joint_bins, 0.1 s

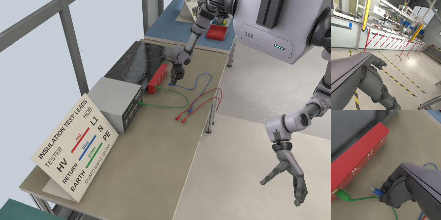R joints -55 38 73 48 -26 141, -67 -586 50, 49 19 -85, -76 -39 -52, 5, tips 14 29 125, 21 50 126, 5 48 126, -12 43 56, -28 40 51. L joints -30 2 136 134 67 -53, 361 309 331, 83 9 -55, 17 -98 9, 96, tips 15 12 123, 26 -105 124, 5 -106 125, -16 -106 122, -40 -102 103. Torso joints 762. Base. Camera 971 389 1158, -51 -52 -69, -71 71 0

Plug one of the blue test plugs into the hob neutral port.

129 128 126 130 129 127 0 128 128 128 128 128 128 128 128 128 128 128 128 128 128 128 128 128 128 128 128 128 255 128 128 128 128 128 128 128 128 128 128 128 128 128 128 128 128 128 128 128
